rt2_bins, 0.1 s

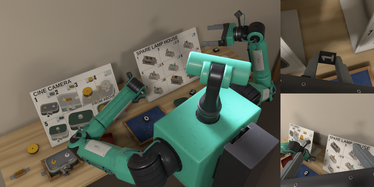R 383 -393 458, 84 47 -29, 50 -87 4, 110. L 578 -98 81, 38 -23 -90, -53 -85 -1, 36. Base. Camera -303 579 1298, 53 -44 -73, -65 -76 -2

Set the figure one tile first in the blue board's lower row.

0 128 128 128 128 128 128 0 120 132 128 128 129 113 191 128 128 128
